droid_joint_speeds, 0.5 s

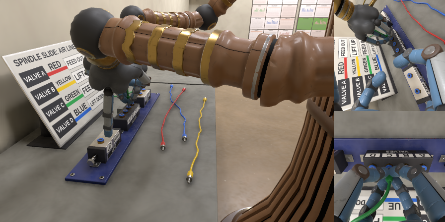R joints 29 46 -86 93 40 -92 15, 649 -15 98, 11 -1 -99, 70 71 7, 7, tips 0 -14 177, 14 -2 178, 3 13 178, -13 1 178. L joints 85 45 -97 105 96 -67 12, 596 199 224, 17 -83 -53, -98 -10 -16, 27, tips 0 24 163, 145 0 159, 0 -23 163, -146 0 157. Torso joints 555. Base. Camera 359 855 414, 15 -91 -38, -99 -16 0

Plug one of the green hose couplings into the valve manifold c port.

[0.00, -0.02, -0.01, -0.03, -0.02, 0.03, -0.01, 1.00, 0.000, 0.003, -0.003, -0.003, 0.000, -0.005, 0.000, -0.003, -0.005, 0.003, 0.000, -0.005, 0.00, 0.00, 0.00, 0.00, 0.00, 0.00, 0.00, 0.86, 0.000, 0.000, 0.000, 0.000, 0.000, 0.000, 0.000, 0.000, 0.000, 0.000, 0.000, 0.000, 0.000, 0.000, 0.000, 0.000]
